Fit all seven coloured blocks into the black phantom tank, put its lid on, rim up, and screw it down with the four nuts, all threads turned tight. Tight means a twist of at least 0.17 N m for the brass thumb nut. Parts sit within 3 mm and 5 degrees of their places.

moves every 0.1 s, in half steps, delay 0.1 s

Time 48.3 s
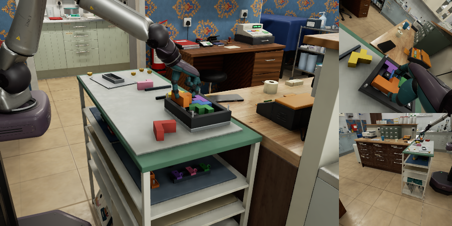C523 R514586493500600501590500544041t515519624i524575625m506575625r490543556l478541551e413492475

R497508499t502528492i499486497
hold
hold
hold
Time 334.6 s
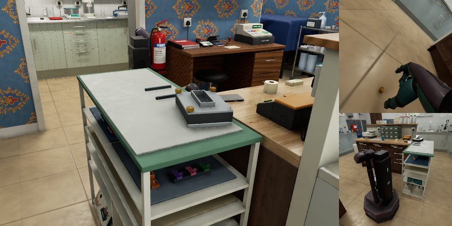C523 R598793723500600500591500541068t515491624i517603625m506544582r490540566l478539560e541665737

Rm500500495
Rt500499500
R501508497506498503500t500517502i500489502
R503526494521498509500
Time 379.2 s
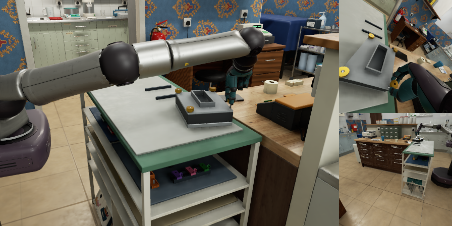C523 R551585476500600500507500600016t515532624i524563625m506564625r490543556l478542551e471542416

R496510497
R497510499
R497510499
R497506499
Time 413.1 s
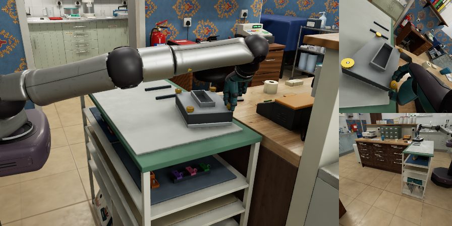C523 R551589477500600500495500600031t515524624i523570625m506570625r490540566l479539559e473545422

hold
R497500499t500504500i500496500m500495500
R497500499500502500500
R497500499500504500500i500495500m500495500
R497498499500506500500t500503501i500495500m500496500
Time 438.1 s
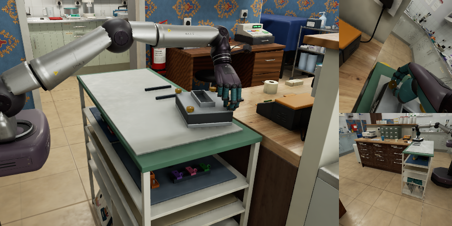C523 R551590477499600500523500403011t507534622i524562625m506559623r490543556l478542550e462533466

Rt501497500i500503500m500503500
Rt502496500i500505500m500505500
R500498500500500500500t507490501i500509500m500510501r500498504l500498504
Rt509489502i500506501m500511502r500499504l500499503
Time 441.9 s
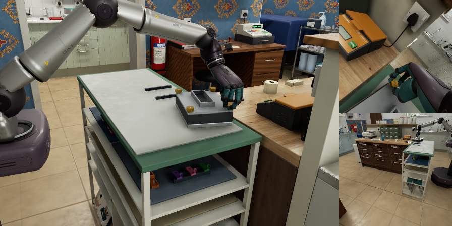C523 R551590478500600501563501422005t508537621i530555624m500559623r490541557l479541552e454516459

R502496492500548500500t512534482i490484493m505483492r499501499
R501496490500548500500t513532483i490486493m506483492
R500496488500548500500t514530485m506482491r499501499
R499496485498548501500t515527487i493486493r500502499
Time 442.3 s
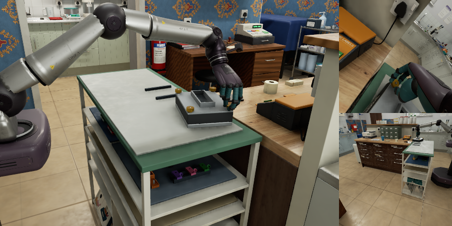C523 R552590478501600500538500408010t503537621i526560626m507565626r490542556l478541551e458525464

R498496492501534502500i494479491m498476488
R498496496501518502500t517530486m497480489
R497496499t518530487i496481492
Rt518529487
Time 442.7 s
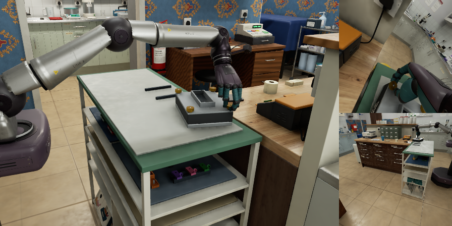C523 R551590476500600500523500403009t503536621i524559625m511560624r490543556l478542551e461532466

Rt518530486i496481492m494481489
Rt516526489i495484494
Rt506512497i498493498m498494498
Rt499499500i501500500m500501501
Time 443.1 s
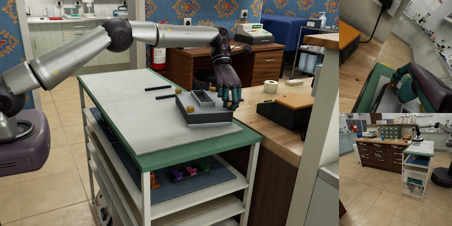C523 R551590476500600500523500403009t504536621i525560626m510558624r490543556l478542551e461532466

Rt500497500i501502500m501503501
Rt500496499i500504499m501504499
Rt506488501i500511499m500511499r500498503l500499502
Rt510487502i500512499m499511499r500499503l500498505
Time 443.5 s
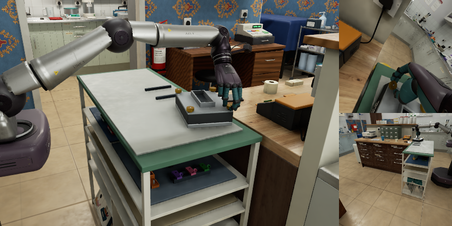C523 R551589477500600500524500403021t504530621i526565625m511566624r490543556l478541552e461533466

R499500498500500500500t510491503i498507500m496509500r500498506l500499504
Rt506497502i498501500m496502501
R498498496t503501501m497498501l500500502
Rr500500502
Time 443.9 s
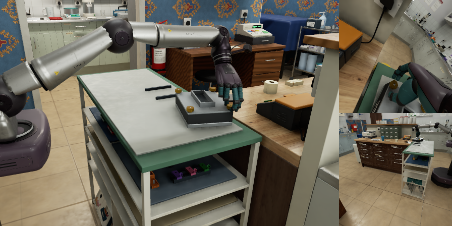C523 R551590477500600500524500403036t514521624i524572625m507573625r490541562l478540556e462533466

Rr500500502
Rr500500502l501500502
Rr500500502
Rr500500502
R499478498l500500501
R498452501500498500500t500498500i500501500m500501500l500499501
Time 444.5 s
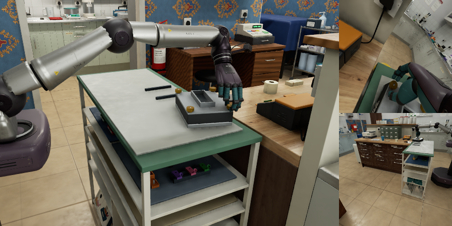C523 R551589477500600500524500403034t514522624i524572625m507571625r490541565l479540559e462533466

R494446515500480500500
R491458533500458500500
R488478552500436500500m500501500
R485490563500422500500e453420485
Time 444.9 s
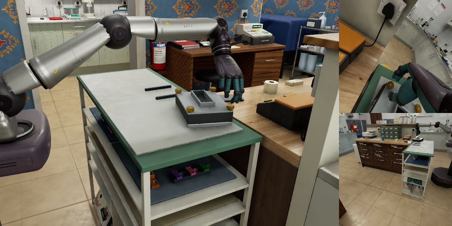C523 R551582481500600500538500408037t514520624i524572625m507572625r490541566l478539560e457524466

R485496568502416499500t501500500e455426477
R484496570502414499500e462436473
R484498570502414499500e470448471
R484498570502414499500e478460469
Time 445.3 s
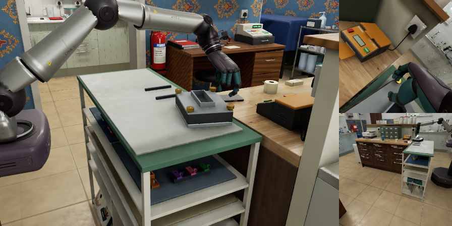C523 R549581493499600500578500438037t515520624i524572625m507573625r490541566l478539560e450513462

R483498569502414499500e488470466
R486498569502414499500e496480463
R485496568502416499500e507490459
R486498569502416499500e520502457
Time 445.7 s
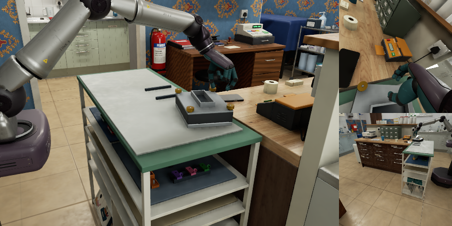C523 R546581506499600500599501486037t515520624i524572625m507573625r490541566l478539560e448508456

R485498568502414499500
R486498567502416499500
R490502556502428499500
R492512543502444499500
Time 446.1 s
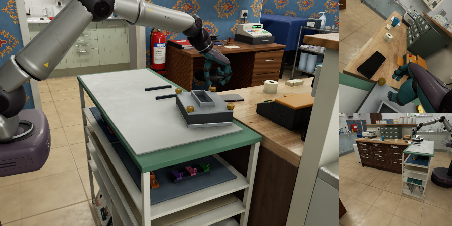C523 R543581519500600499591500541037t515520624i524572625m507573625r490541566l478539560e453511449

R496524525503466501500
R499532510
R498536501
R497532499
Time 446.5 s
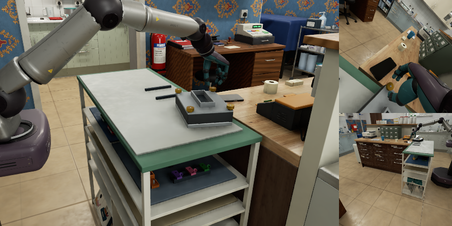C523 R543585523500600500584500554037t515520624i524572625m507573625r490541566l478539560e457515447

R498522496
hold
hold
R498500496
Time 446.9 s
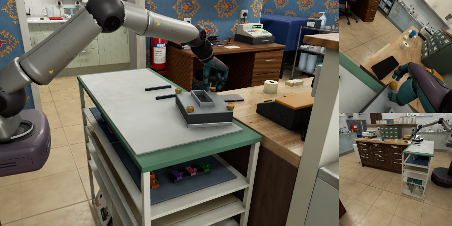C523 R543589523500600500584500554037t515520624i524572625m507573625r490541566l478539560e458516447

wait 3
R499500498499500498500t500503500i500498500m500497500
Rt500512500i500489500m500488500
Rm500488500
Rt500511500i500489500m500488500
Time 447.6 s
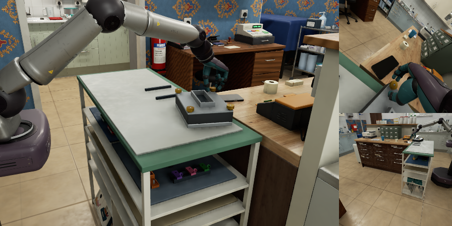C523 R543590523500600500584500554024t515527624i524566625m507566626r490541566l478539560e457516447

Rt500499500i500495500m500499500
Rt501508498i499497499m499495498
Rt502521492i498492496m499490494r500500497l501501498
Rt503532486i497487494m499485492
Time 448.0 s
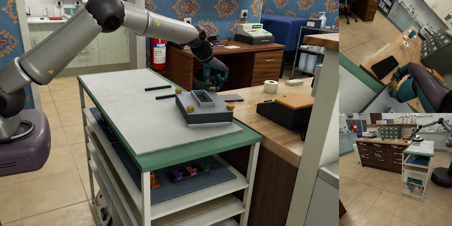C523 R543590523500600500584500554017t515530624i524562625m506562625r490541565l479539559e457516447

R498498496500502500500t503531487i498486495m499485493r500500497l501501497
R499496498500524500500t503531487i498485495m499485493r500500497
R499496498500554500500l500500498
R499496498502574499500r500500497l500500498
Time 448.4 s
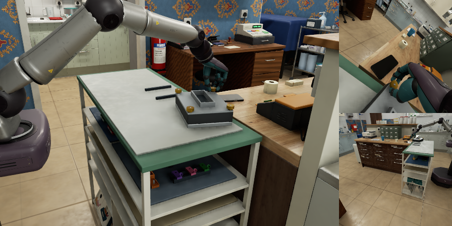C523 R543590523500600500591500542015t514531624i525561625m505562625r490541561l479540556e455514452

R499496498501580497500r500500497l500500498e465496581
R500496496499572498500
R500496496499562498500t510530487m500483492r500501497l500501498
R500496496500554500500
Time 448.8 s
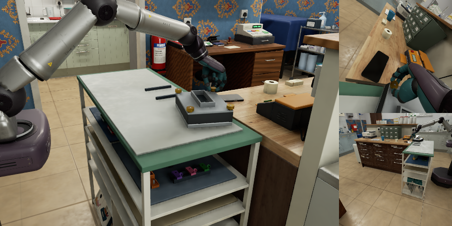C523 R543590523500600500600500500013t507533623i525559625m505562625r490541559l479540554e450514464

R500496496500550500500t514529488l500501498
R500496496500548500500
R498496496500546500500t518529488i495487494m501483492r499501499l500501498
R498496501500546500500i495485494m501489495
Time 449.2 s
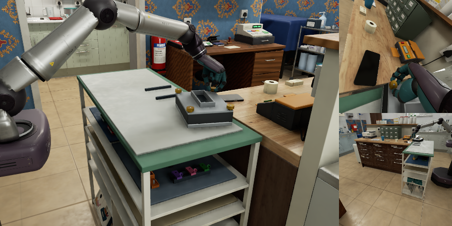C523 R543590522500600500596500471012t507533623i525561625m505558624r490542557l478541551e449518471

R498496501500546500500
R498496505500546500500t517530487m499492497r500501499
R498496505500544500500
R499496507502532499500t519530487i497483493
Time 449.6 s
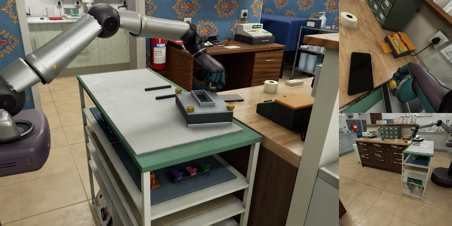C523 R543590521500600499584499445008t508534623i523561625m506553622r490543556l478542550e450526478

Rt510530488i498483494m499491496
R502496508502506499500
hold
Ri498483494m500491496
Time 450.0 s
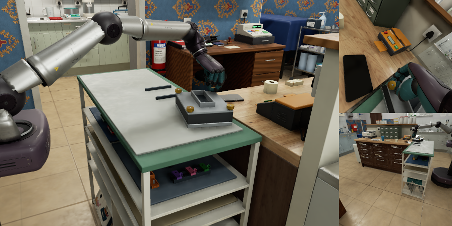C523 R543590521501600499579499439000t503541621i523560625m505551622r490543556l478542550e451530480

R499496510503498501500t514524490i498483494
Rt514517494i498488496m501496498r500499502l500499501
Rt512500501i499500499m502508501r500497503l500499503
Rt509485503i500510500m502518502r500498508l501497506
Rt509482503i500511500m501520503r500497506l501498505
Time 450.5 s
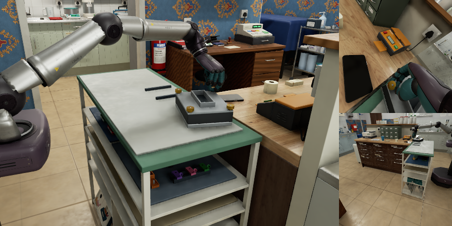C523 R543589522501600499579499438009t504536622i524563625m506559623r490540559l478540553e451530480

Rt512482503i500511500m501515502r500500503
Rt509490501i500505500m500505501r500500502l500500502
Rt503498500i500501500r500500502
Ri500499500m500499500r500500502l500500502
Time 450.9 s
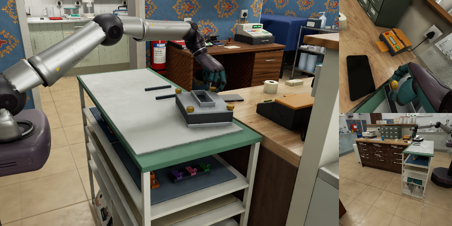C523 R543589523500600500579500439038t516520624i524573625m506572626r490540564l478539557e451530480

Rr500500502
Rt499501500l501500502
Rt499501500
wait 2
R498472496
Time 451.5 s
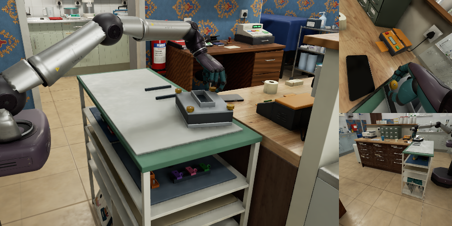C523 R543589523500600500579500439035t515522624i524572625m507572626r490540566l479539560e451530480

R495448496500496500500t500499500i500501500m500501500
R476446493500484500500
R455462488500468500500
R431478483500454500500
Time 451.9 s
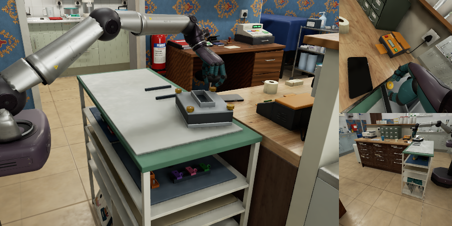C523 R540582522500600500584500446036t515521624i524573625m507573626r490540566l479539560e447521477

R413488479500442500500
R398496476500432500500e429384411
R387500473500424500500e428396403
R384500475500422500500
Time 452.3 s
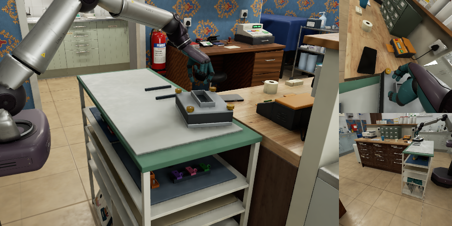C523 R524581519501600500598499483037t515521624i524573625m507573626r490540566l479539560e435500463

R401506477501434502500
R427516483501452502500
R460528490499474503500
R483534494
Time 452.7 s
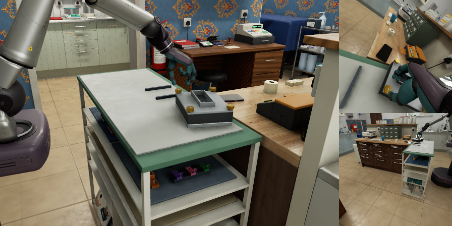C523 R510583516501600500599499515037t515521624i524573625m507573626r490540566l479539560e427492452

R494536497
R498532496
R499520498
hold
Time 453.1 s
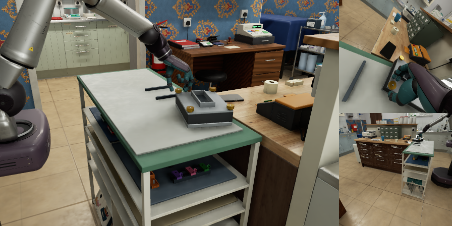C523 R509589516500600499599500516037t515521624i524573625m507573626r490540566l479539560e428493454

R499502498502498499500
hold
hold
R498498496
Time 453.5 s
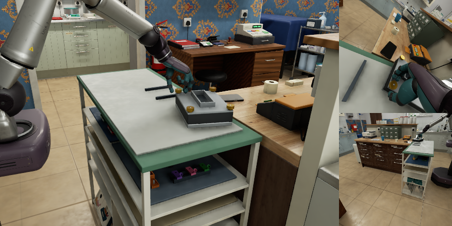C523 R509590516500600500599500517037t515521624i524573625m507573626r490540566l479539560e428493454

hold
R499498498
R500496500t500505500i500494500m500493500
Rt500511500i500488500m500487500
Rt500511500i500488500m500487500
Rt500510500i500492500m500494499
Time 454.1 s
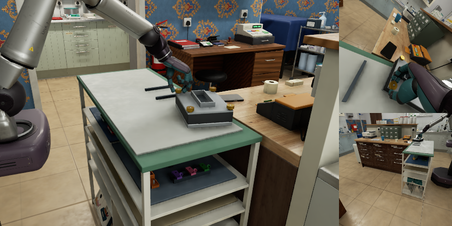C523 R509589516500600500599500517020t515528625i524563626m507562626r490540566l479539560e428493454

Rt501500500i500499500
Rt502512496i499494497m499493496r500501499l500500499
Rt503524491i498488495m499487494r500500497l500500497
Rt504532486i497484494m499484492
R499498498500506500500t504531487r500500497l501500497
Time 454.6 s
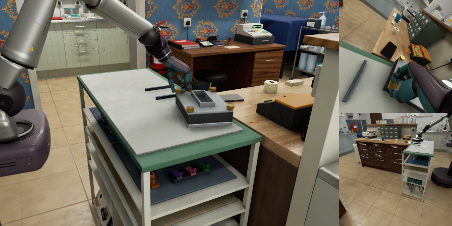C523 R509589516500600500598500517016t515530624i524561625m506561625r490540564l479539557e428493454

R499498498500528500500m499484492r500500497l501501498
R499498498500554500500r500500497l501501498
R499498498500568500500r500500497l500500498
R498498496500568500500
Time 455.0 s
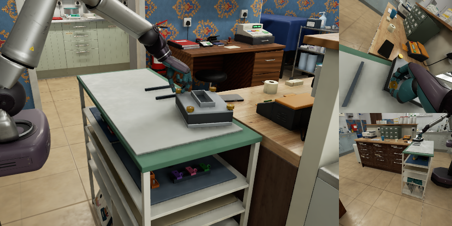C523 R509589516500600500600500498016t511531624i524561625m506561625r490540561l479540555e427495460

R499498498500560500500t509530487i497485494m499484493r500501497l500500498
R499498498500554500500
R499498498499548498500t513529488i497485494m499483493l500501498
R498498496500546500500e514524529
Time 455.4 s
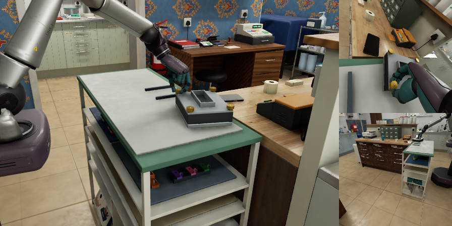C523 R509589517500600500591500459014t507532623i525560625m506562625r490541558l479540552e427498467

R498498496500544500500t516529488m499482492r500501499
R498498496500544500500
R499498498500544500500t516530487l500501499
R500498500500544500500t517530487i495485494m499485492r499501499
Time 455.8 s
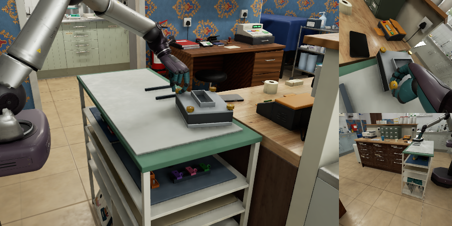C523 R509589516501600500577499437012t508532623i525560625m506558625r490541557l478541552e430502472

R501498502500544500500
R501498502500540500500
R501496502500528500500t519530487i496483493m499489494r500501499
R503496505502514499500i497482492m500492496
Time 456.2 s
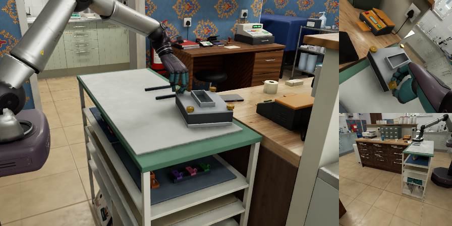C523 R508590515500600499562499421010t508533622i523561625m506555623r490542556l478542551e432507477

hold
hold
Rt519528487i497480492m499493497
Rt514521492i498485495m499495498
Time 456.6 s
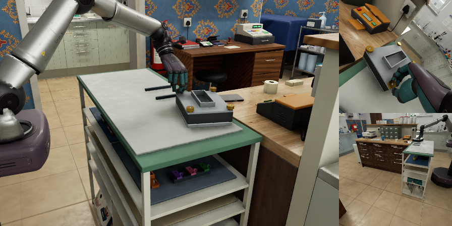C523 R508590516500600499558499419009t509534622i523562625m506554623r490543556l478542551e432507477

Rt505507498i499495498m500498499
Rt500499500i500501500m501502500
Rt500497500i499503500m501504500
Rt501495500i500504500m501505500
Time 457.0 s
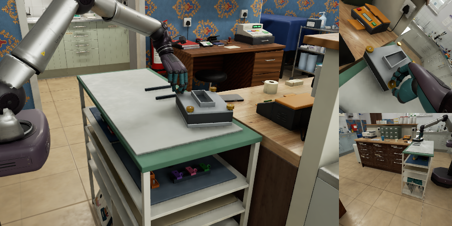C523 R508590516500600499558499419012t508533622i524564625m506556623r490543556l478542551e432507477

Rt505489501i500510500m501514501r500498504l500499504
Rt507488502i500508500m500516502r500499504l500499503
Rt506493502i500503500m500515502r500498507l501498506
Rt503499501m500504501l500499503
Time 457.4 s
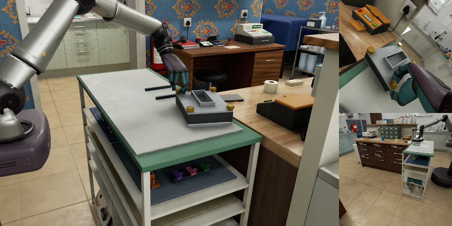C523 R509589517501600500558499419036t513522624i524573625m506571625r490541559l478541554e432507477

Rm500498500r500500504l500500503
Rr500500502l500500502
Rm500498500r500500502
Rr500500502
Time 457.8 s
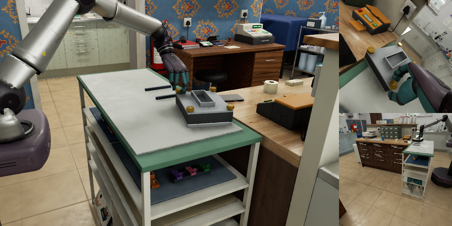C523 R509589516501600500559499419034t515522625i524571625m506571625r490540565l478539558e432507477

Rl501500501
Rr500500501
hold
R498494496
R500472496
R500450491501498502500t500499500i500502500m500501500
R506448465501482502500
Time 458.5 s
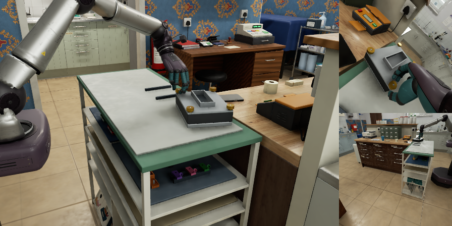C523 R509587516501600500559499419034t515522625i524571625m506571625r490540566l479540559e432506476

R512462434500464500500
R519480401500444500500m500501500
R521490381500432500500
R520496370500426500500
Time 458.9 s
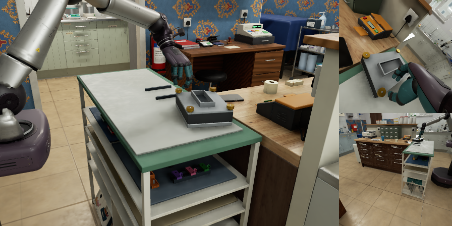C523 R512581505500600500576500435037t515521625i524573625m506573625r490540566l479540559e426495463

R521498368500424500500
R520498370502424499500
R521500377502428499500
R517506402501444497500
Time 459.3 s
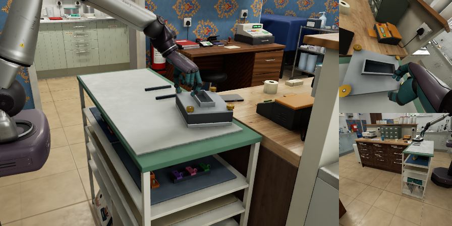C523 R516581482499600500597501475037t515521625i524573625m506573625r490540566l479540559e420487445

R512514430499460498500
R505524463500478500500
R502532483500490500500
R499534494e518506499
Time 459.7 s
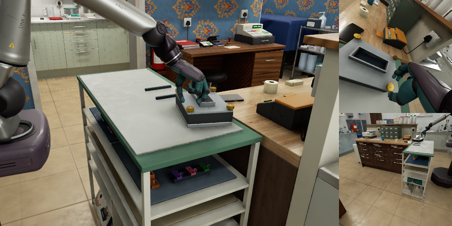C523 R518584471500600500600500498037t515521625i524573625m506573625r490540566l479540559e420487439

R496532497
R496520497
R499510498
hold
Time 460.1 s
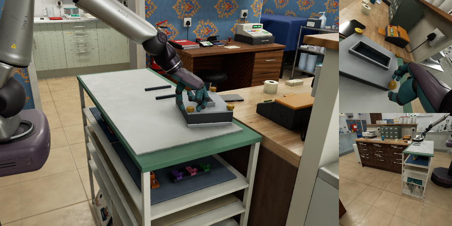C523 R517589470500600500600500499037t515521625i524573625m506573625r490540566l479540559e422488439

hold
hold
R498498501
R499498503502500499500t500507500i500494500m500494500
R499498503t500513500i500488500m500488500
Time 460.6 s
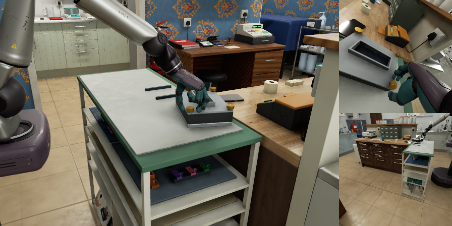C523 R518589470500600500600500499037t515521625i524573625m506573625r490540566l479540559e422488439

Rt500512500i500488500m500488500
Rt500506500i500493500m500494500
Rt501508497i499500499m500500498r500500499
Rt502520492i498495497m499495496r500500497l500500498
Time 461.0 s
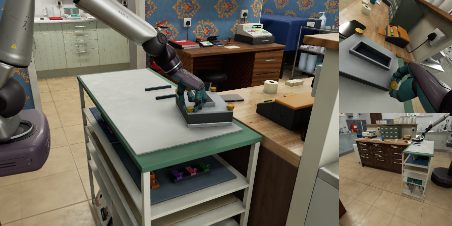C523 R518589471500600500600500499019t515528626i524562626m507563626r490540566l479540559e422488439

Rt504531486i498489495m499489494
Rr500500497l501500497
R501496497500504500500t503530488i499486496m500487495r500500497
R502496499500528500500i498486495l501501498
